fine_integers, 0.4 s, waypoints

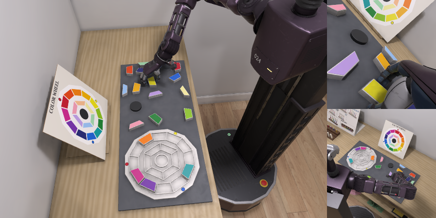R 396 -348 26, 0 0 -100, 99 -16 0, 43, tips 13 11 105, 20 67 105, 5 67 105, -8 34 55, -18 33 49. Base. Camera 661 407 893, -23 -54 -81, -91 41 -2
39615,-34774,2570,-23878,-20363,32,4301,1301,1135,10456,2003,6709,10540,524,6682,10493,-828,3379,5507,-1826,3335,4945,0,0,0

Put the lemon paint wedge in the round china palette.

39616,-34714,2490,-23881,-20361,30,1481,1296,2502,10285,1923,5727,10469,529,5828,10434,-831,3394,5456,-1801,3345,4899,49,40,6
